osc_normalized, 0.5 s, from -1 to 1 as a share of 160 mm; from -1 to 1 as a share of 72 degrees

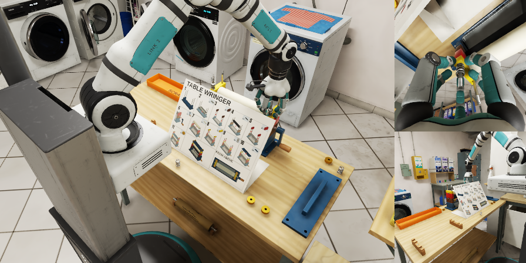R 607 -187 221, 0 0 -100, 100 0 0, 38, tips 0 -27 146, 26 -8 147, 16 22 147, -16 22 146, -26 -8 147. Base. Camera -219 -546 879, 56 50 -67, 66 -75 -1

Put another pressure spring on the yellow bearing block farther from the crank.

[0.010, -0.058, 0.612, 0.000, 0.000, 0.004, 0.52, 0.000, 0.000, 0.000, 0.000, 0.000, 0.000, 0.000, 0.000, 0.000, 0.000, 0.000, 0.000, 0.000, 0.000, 0.000, 0.000, 0.000, 0.000]
